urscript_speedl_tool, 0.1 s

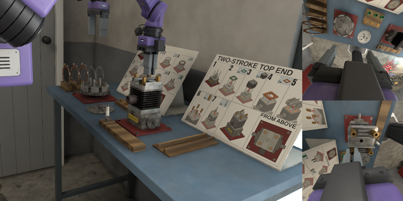R 8 174 979, 0 100 1, -69 0 -73, 12. L -220 67 1183, 0 100 0, 61 0 -79, 94. Base. Camera 371, 2 28 96, 100 -8 0

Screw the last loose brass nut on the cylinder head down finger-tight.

speedl(in_tool([0.000, 0.000, 0.000, -0.01, -0.01, -2.16]), a=5) # right
rq_move(182) # right
speedl(in_tool([0.000, 0.000, 0.000, 0.00, 0.00, 0.00]), a=5) # left
rq_move(0) # left
set_base([0.000, 0.000, 0.00])
